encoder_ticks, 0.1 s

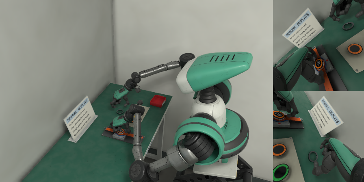R joints 107 59 -109 93 97 -37 -9, 603 -228 39, 3 1 -100, 78 63 3, 34, tips 15 13 110, 15 80 111, 6 44 74, -10 40 66, -21 39 59. L joints 55 14 -57 106 13 -97 59, 513 -30 27, -1 0 -100, -100 1 1, 34, tips 15 -13 111, 15 -81 111, 6 -44 74, -10 -40 66, -22 -39 59. Torso joints 182. Base. Camera 37 1015 1048, 29 -79 -54, -94 -35 1
3263,2715,805,3103,3151,1631,1948,34,15,13,110,15,80,111,6,44,74,-10,40,66,-21,39,59,2673,2204,1394,3249,2201,946,2719,34,15,-13,111,15,-81,111,6,-44,74,-10,-40,66,-22,-39,59,182,0,0,2048

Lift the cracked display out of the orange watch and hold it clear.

3263,2715,806,3102,3152,1631,1948,34,15,13,111,15,81,111,6,44,74,-10,40,65,-21,39,59,2673,2205,1393,3250,2201,945,2719,34,14,-13,110,15,-81,111,6,-44,74,-10,-40,67,-21,-39,60,182,0,0,2048
